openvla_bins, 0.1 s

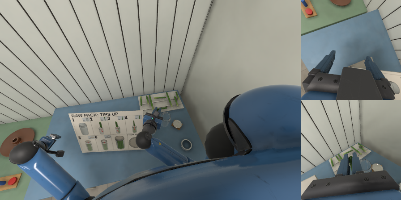R 44 61 679, 32 -51 80, 94 27 -20, 13. L -536 246 617, -37 25 89, 42 -81 40, 94. Base. Camera 830, 0 -60 -80

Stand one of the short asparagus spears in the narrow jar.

142 123 130 143 132 125 26 128 128 128 128 128 128 255 128 128 128
